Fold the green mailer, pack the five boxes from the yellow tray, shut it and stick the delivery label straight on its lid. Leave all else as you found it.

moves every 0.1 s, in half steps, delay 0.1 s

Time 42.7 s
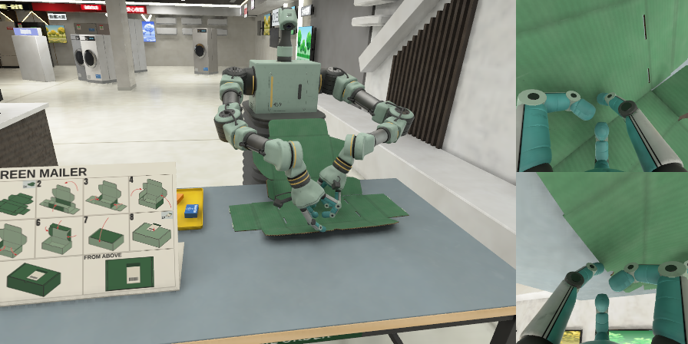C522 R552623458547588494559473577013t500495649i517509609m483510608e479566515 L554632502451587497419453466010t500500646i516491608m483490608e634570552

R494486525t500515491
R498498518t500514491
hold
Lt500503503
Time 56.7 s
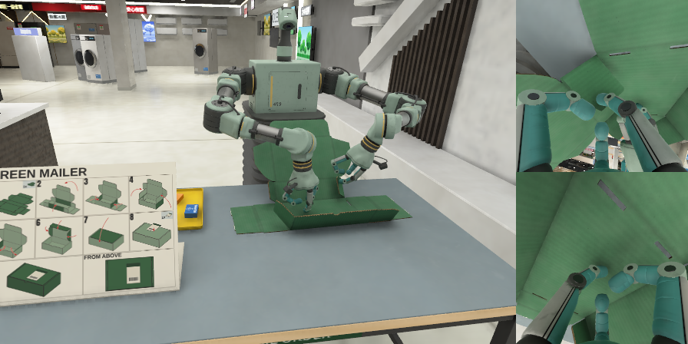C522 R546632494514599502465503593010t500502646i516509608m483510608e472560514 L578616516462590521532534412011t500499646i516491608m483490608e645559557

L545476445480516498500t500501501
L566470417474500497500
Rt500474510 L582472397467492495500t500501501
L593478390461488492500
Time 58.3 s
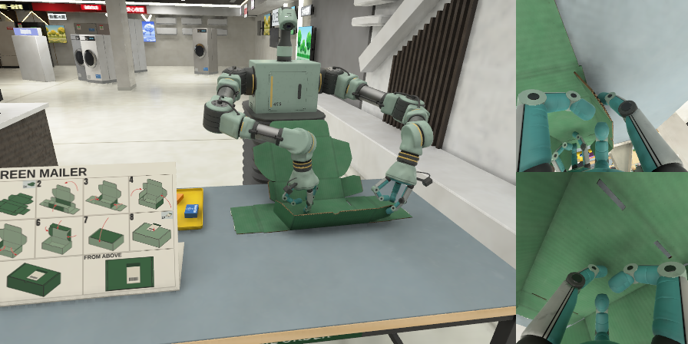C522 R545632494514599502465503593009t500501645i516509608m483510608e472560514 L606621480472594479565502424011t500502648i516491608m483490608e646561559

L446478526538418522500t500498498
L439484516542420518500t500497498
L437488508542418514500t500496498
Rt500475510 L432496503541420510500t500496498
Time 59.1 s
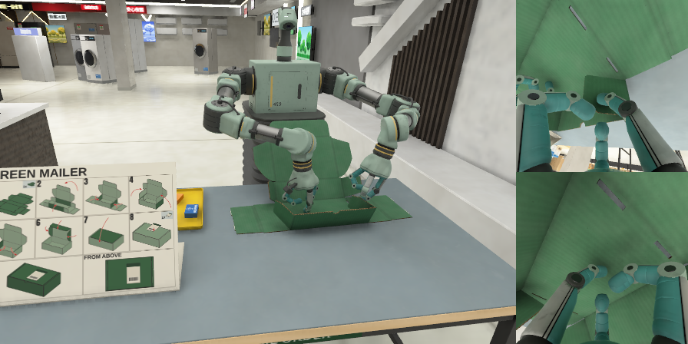C522 R546633494514599502464503593010t500501645i516509608m483510608e472560514 L586618485470595493594531513010t500499646i516491608m483490608e636562551

L530464541490530503500
L544450558476558502500
L550450559466578503500t500501500
L551460549456588504500t500502501
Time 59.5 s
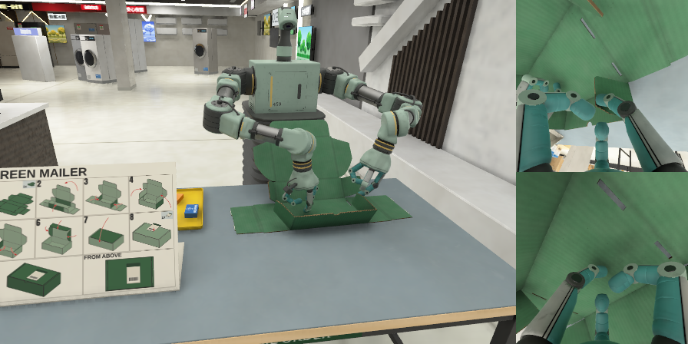C522 R546633494514599502465503593010t500501645i516509608m483510608e472560514 L590612491468594492595532494011t500498645i516491608m483490608e646559558

L556474535452592505500
L559484524448592505500
L560490518446592503500
Rt500476511 L562490514446592505500
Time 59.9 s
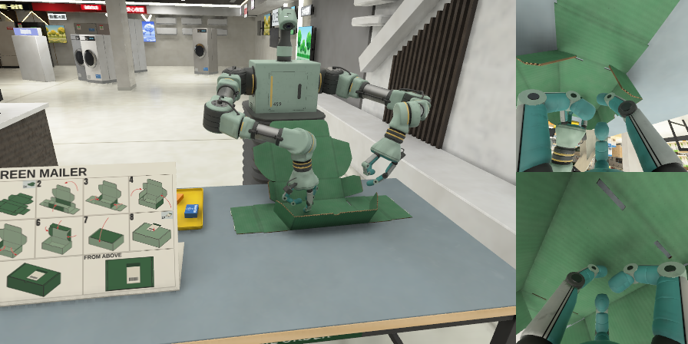C522 R546633494514599502465503593010t500501645i516509608m483510608e472560514 L599607497459590485575524438010t500499646i516491608m483490608e657558569

L562490514446592505500
L562490514446590505500
L562490512444590504500
L562490512444590504500
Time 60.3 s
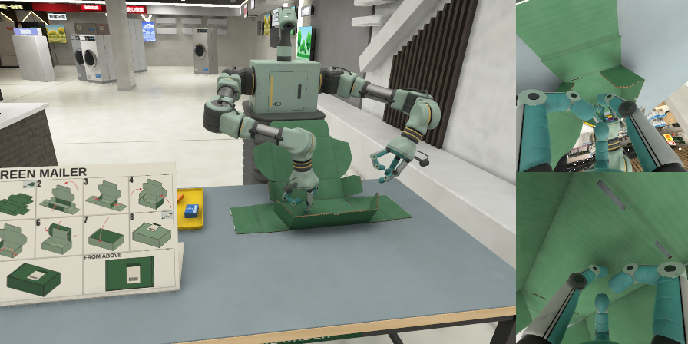C522 R546632494514599502465503593010t500502646i516509608m483510608e472559514 L610606500447583483531500405010t500499646i516491608m483490608e662559577

Rt500474510 L560492512444592504500
Rt500473510 L549492509454576505500
L529494505472548503500
hold
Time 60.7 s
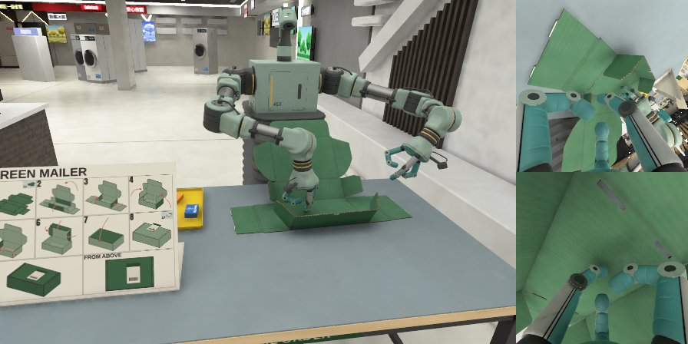C522 R546632494514599502465503593010t500502646i516509608m483510608e472559514 L619604502438577487484471406010t500499646i516491608m483490608e663559579

Rt500472510
hold
L498500500500500500500
Rt500472510 Lt500501501m500500501
Rt500471510 Lt500513505i503498511m497499511
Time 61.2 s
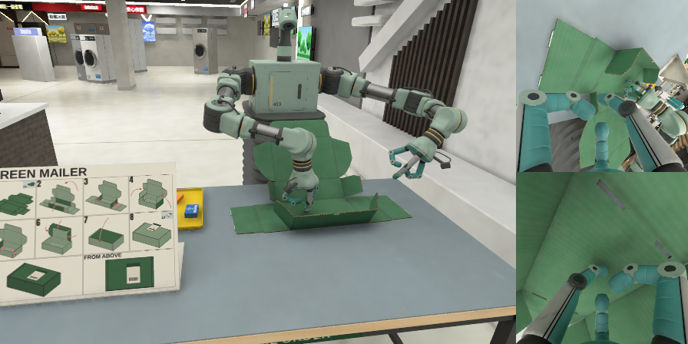C522 R545632494514599502465503593010t500501646i516509608m483510608e472559514 L620604502437577488479468408010t500500647i516491608m483490608e663558579

Lt500538509i517490531m483490531
Lt500559506i540477538m460477538
Rt500472509 Lt500563497i548472526m452472526
Li535479509m465480509
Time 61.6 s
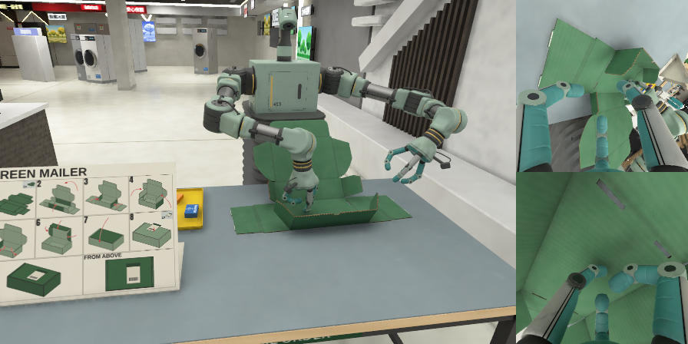C522 R545632494514599502465503593009t500500646i516509608m483510608e472560514 L620604502437576488479468408100t500556655i551471648m449470648e663559579

Lt500526492i518490499m482490499
Rt500474510 Li508495498m492496498
hold
L500504500
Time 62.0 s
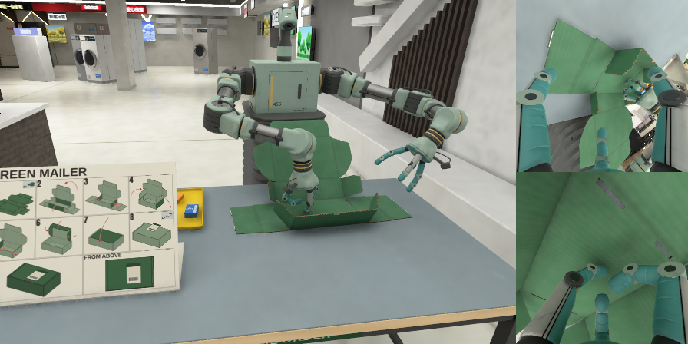C522 R546633494514599502465503593009t500500644i516509608m483510608e472560514 L620604502437577488479468408142t500581647i570460647m430460647e663559579

Rt500475511 L508538501499500508500m499499500
L514574503497500514500
L515586505498500516500
Rt500476511 L508572501497500510500
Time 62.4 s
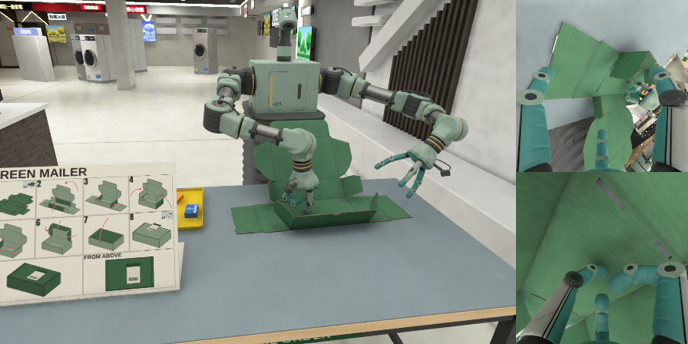C522 R546633494514599502465503593009t500500644i516509608m483510608e472560514 L622614502432572487481466408142t500582647i571459646m429459647e662564580

L496546500
Rt500477511 L488526497
L479512496
Rt500476511 L478508496
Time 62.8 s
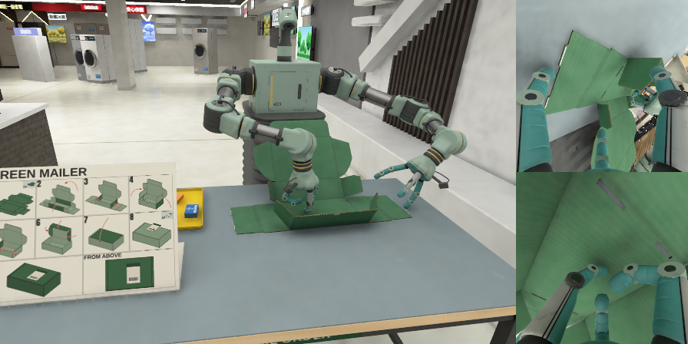C522 R546632494514599502465503593009t500501645i516509608m483510608e472560514 L621619502431571486482465408142t500582647i570459647m429459647e661567579

L476508496
L478506496i502500500
Rt500476510 L478506496
L478506496500500504500
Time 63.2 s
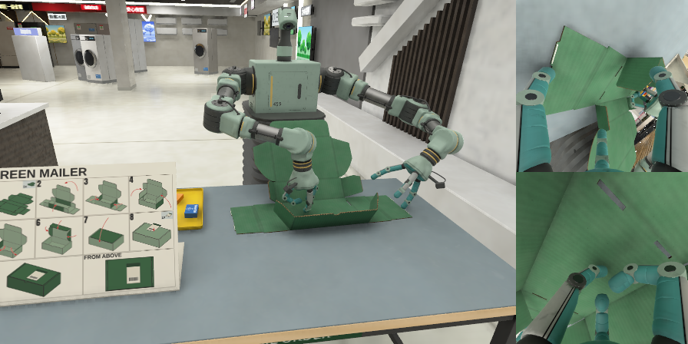C522 R546632494514599502465503593010t500501646i516509608m483510608e472560514 L618619501432572486481465408142t500582647i571458646m429459647e661568579

L476508496
L476508498
L480510498
Li496504502
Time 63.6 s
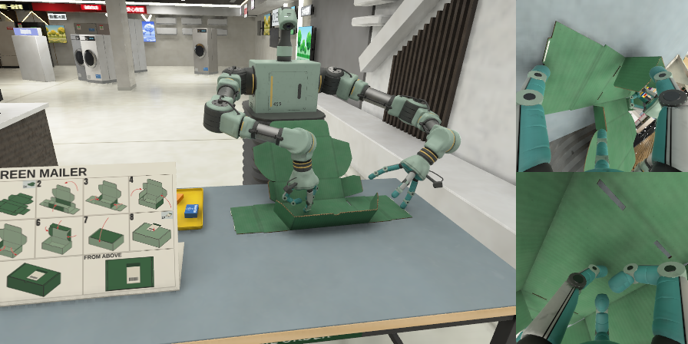C522 R546632494514599502465503593010t500501646i516509608m483510608e472560514 L616619501433573486481465408142t500582647i576456644m429459647e660567578

Li494505503
Li493506504
Li492507505
Li492506504
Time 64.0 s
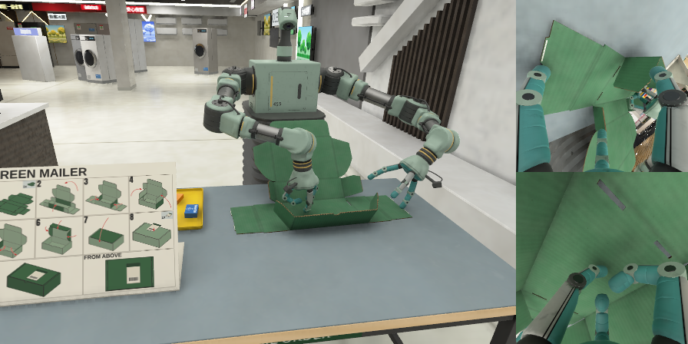C522 R546632494514599502465503593010t500501646i516509608m483510608e472560514 L616619501433573486481466408142t500582647i574457645m429459647e660567578

L488510501i492507504
L484510500i491507504
L480510500
Rt500475509 Li490508505
hold
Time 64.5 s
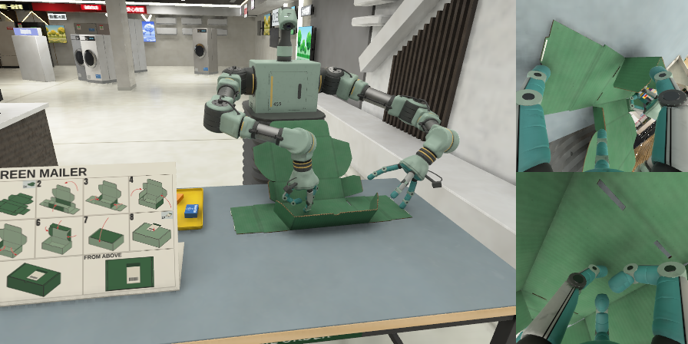C522 R546632494514599502465503593010t500501646i516509608m483510608e472560514 L616619501434574486481466408142t500582647i575456644m429459647e660567578

Li487509506
Rt500476510 Li486510506
Li485511507
Rt500477510 Li484511507
L482510500i484512507
L478510498i483512507
Li482512507
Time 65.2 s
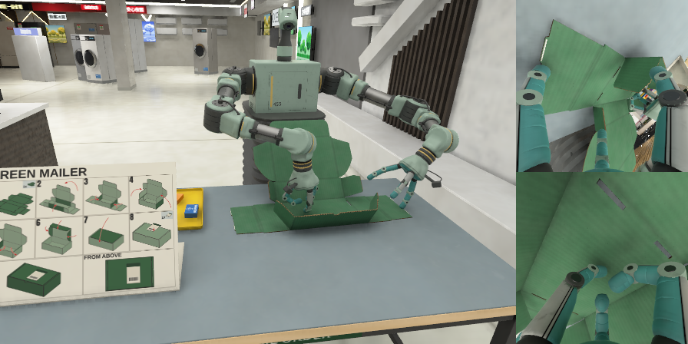C522 R546633494514599502465503593009t500500645i516509608m483510608e472560514 L616619501434574486481466408142t500582647i575457645m429459647e660567578

Li481513508
Rt500478510 Li480514508
Li479514508
Li478515508
Li477516508
L478506500i476516508
L478502500i476517508
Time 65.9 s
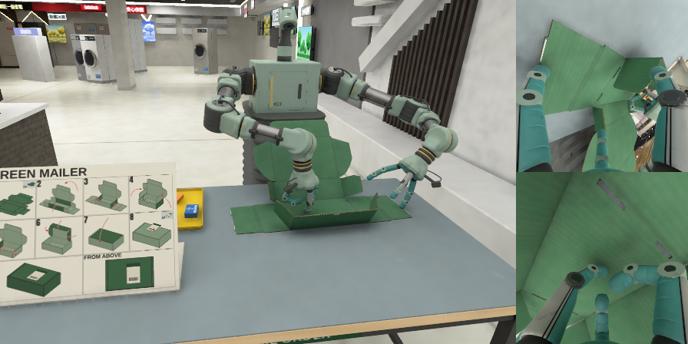C522 R546633494514599502465503593010t500501645i516509608m483510608e472560514 L615619500435575486481466408142t500582647i575456645m429459647e660567578

L474498499499502510500i475517508
Rt500478511 L470494497500502504500i474518509
L463490496501502494500i473518509
L455486495503502486500i471519509
L451484493506502475500i468519510
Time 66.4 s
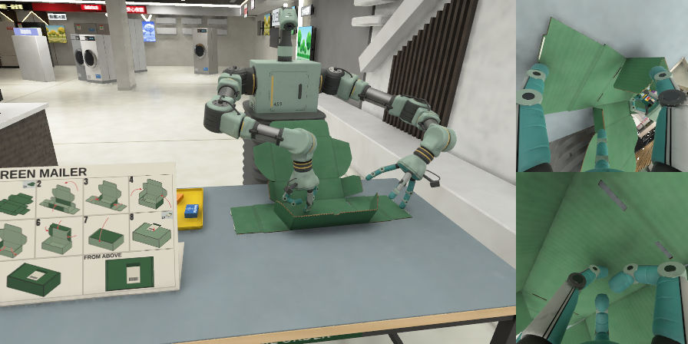C522 R546632493514599502465503593011t500503645i516509608m483510608e472559514 L614619500439578487479469407142t500582647i578456644m429459647e660565576

L445484494507504469500i467520510
Rt500476510 L441486492508504463500i464521510
Rt500475510 L439488490508502461500i462522510
L437488490508502459500i461522510
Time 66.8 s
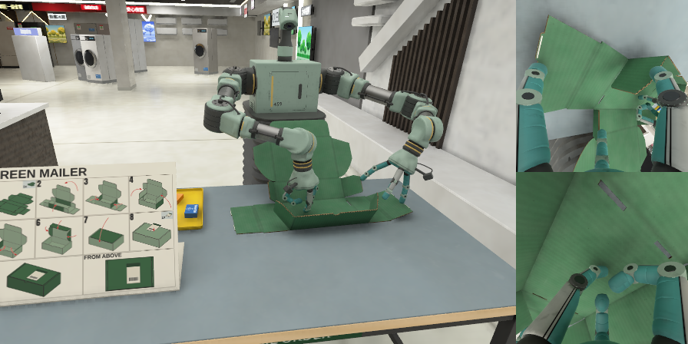C522 R546632494514599502465503593011t500502646i516509608m483510608e472559514 L609617499458591492473479406142t500582647i579456643m429459647e656558569

Rt500474510 L435488489508502461500i459523510
L435490491507502465500i458523509
L437492490505500473500i458523509
Rt500473510 L439496490504500481500
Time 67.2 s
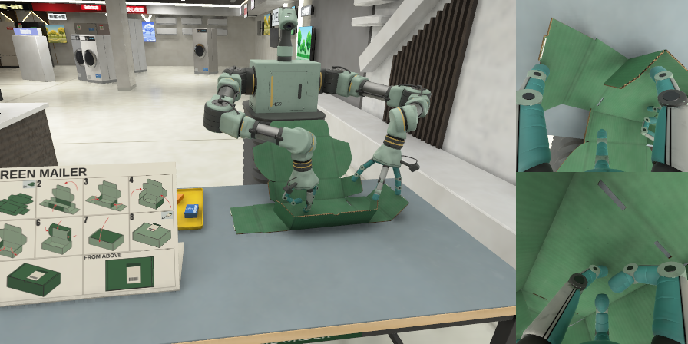C522 R545632494514599502465503593010t500502646i516509608m483510608e472559514 L601614498484599496468491406142t500582647i574458645m429459647e647550557

L441500492505500487500i462521507
Rt500473509 L451506493503500494500
Rt500472509 Li475513503
Rt500473509 Li506496500
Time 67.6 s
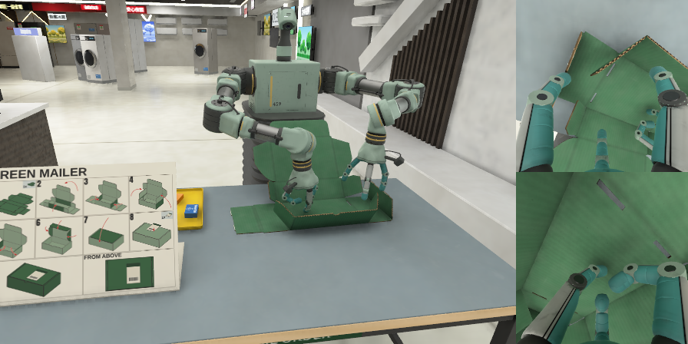C522 R545632494514599502465503593010t500501646i516509608m483510608e472560514 L592613496495600499467497406125t500582647i540477653m429459647e639548551

Rt500474510 Li528484496
Li531483494
Li522488494
hold
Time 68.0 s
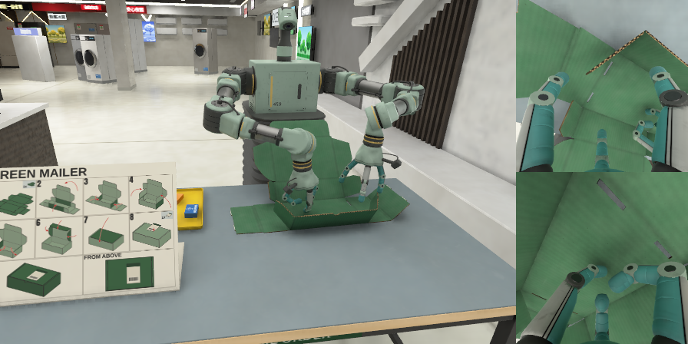C522 R545633494514599502465503593009t500500645i516509608m483510608e472560514 L591613496493600498468496405142t500582647i564463650m429459647e640548551

Rt500475510 Li505497498
hold
L502500498
hold
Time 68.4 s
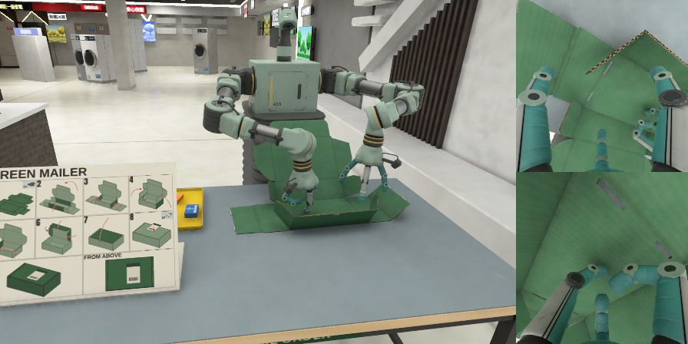C522 R545633494514599502465503593009t500500645i516509608m483510608e472560514 L592613496493600498468496405142t500582647i571459647m429459647e640548551

hold
Rt500476510
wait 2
L533484507496500524500
L568468513491502549500
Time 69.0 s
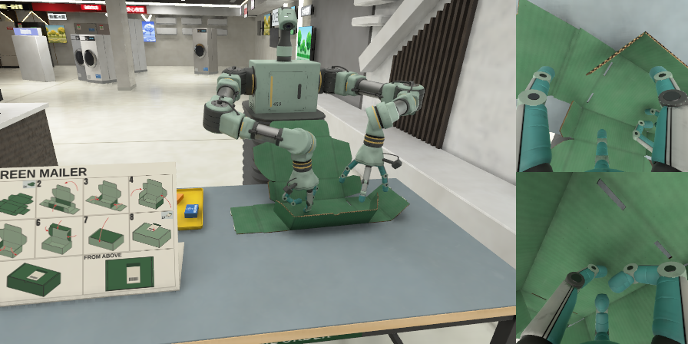C522 R545633494514599502464503593009t500501645i516509608m483510608e472560514 L592613496490600498468495405142t500582647i571459647m429459647e641548552

L601454520487500570500
Rt500477511 L611454521485500574500
L613476521485500570500
L608506519486500562500
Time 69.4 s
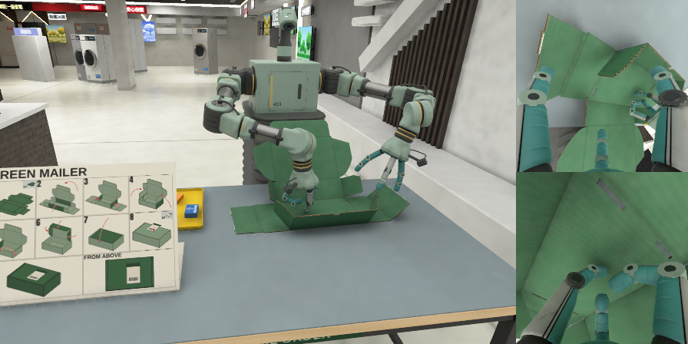C522 R546632494514599502465503593010t500501646i516509608m483510608e472560514 L609606499452587491473476407142t500582647i571459647m429459647e659555571

Rt500476510 L592544517489500549500
L574568513494498537500
Rt500475510 L543572508496500522500
Rt500474510 L516560502
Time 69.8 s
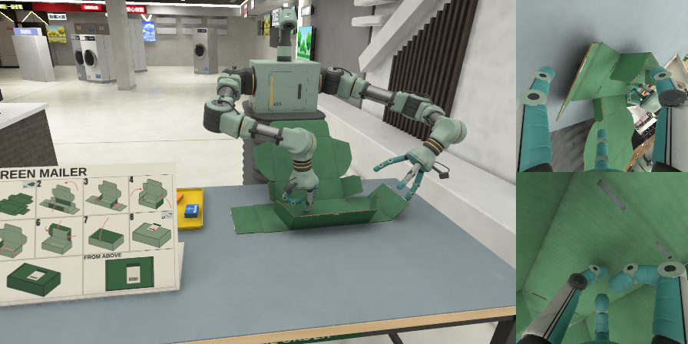C522 R546632494514599502465503593010t500502646i516509608m483510608e472559514 L622615502432572487481465408142t500582647i571459647m429459647e662564579

L494540501
L484524498
Rt500473510 L480510498
L476510496i501500499
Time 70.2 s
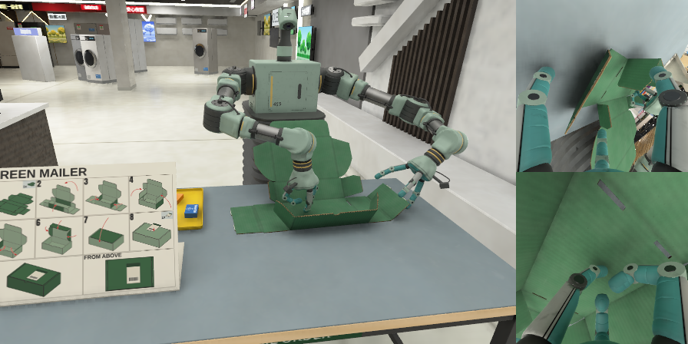C522 R545632494514599502465503593010t500501646i516509608m483510608e472559514 L622619502431571486481464408142t500582647i571459647m429459647e661567579

Rt500473509 L476510496
Rt500473509 L476510496500500504500
L478508498
Rt500474510 L478508498
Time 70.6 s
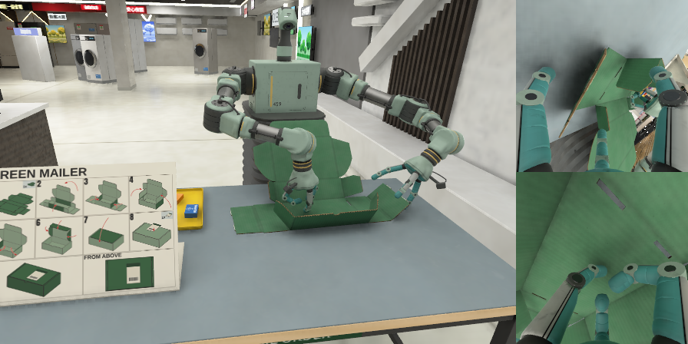C522 R545632494514599502465503593009t500500645i516509608m483510608e472560514 L618619501432572486481465408142t500582647i570459647m429459647e661567578

L478508498
Rt500475510 L478508498
L482508498i502499500
L486508499
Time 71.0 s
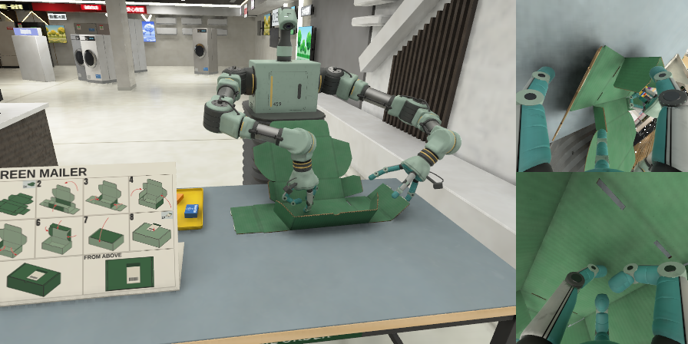C522 R545633494514599502465503593009t500500645i516509608m483510608e472560514 L616619500432572486481465408142t500582647i571459646m429459647e660567578

Rt500476510
hold
hold
L490510501
Rt500477510 L486510499i501501500
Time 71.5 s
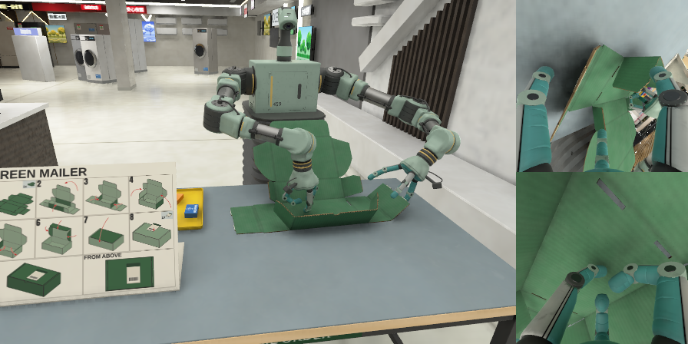C522 R545633494514599502465503593009t500500645i516509608m483510608e472560514 L616619500432572486481465408142t500582647i571458647m429459647e660567577

hold
Li500501500
hold
Li499502500
Rt500478510
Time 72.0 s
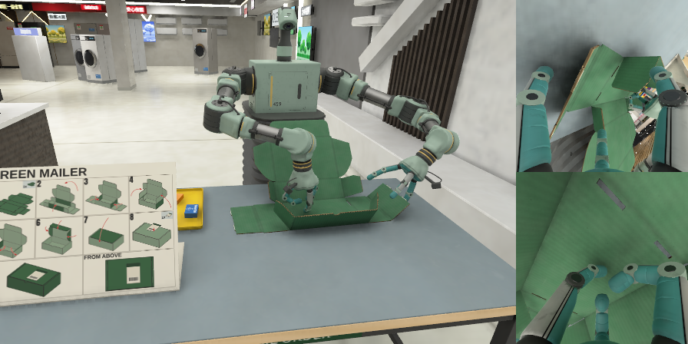C522 R545633494514599502465503593009t500500645i516509608m483510608e472560514 L615619500432572486481465408142t500582647i572458646m429459647e660567577

hold
L490508501
L488508501
L486508501
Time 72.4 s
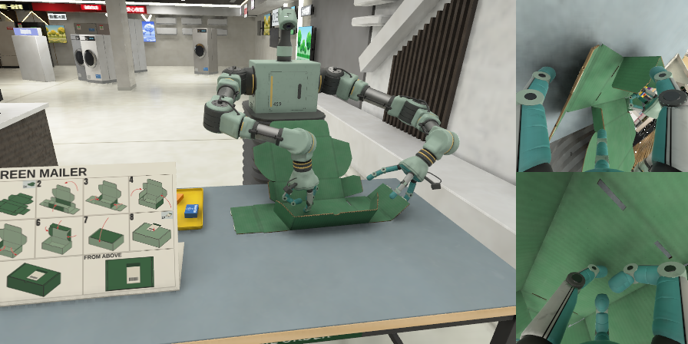C522 R546633494514599502465503593010t500501645i516509608m483510608e472560514 L615619500432572486481465408142t500582647i570460647m429459647e660568577

hold
Li501499500
hold
L492508501i502499500
Li502498500
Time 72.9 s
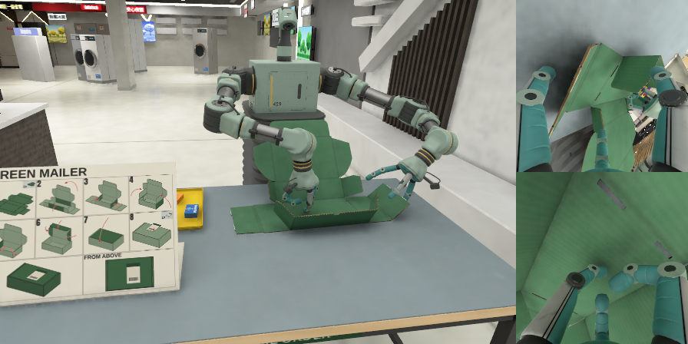C522 R546633494514599502465503593010t500501645i516509608m483510608e472560514 L614619500432572486481465408142t500582647i570460647m429459647e660568577

L492508501
L492504501
L490500501500500502500i502498499
L486498499502500498500
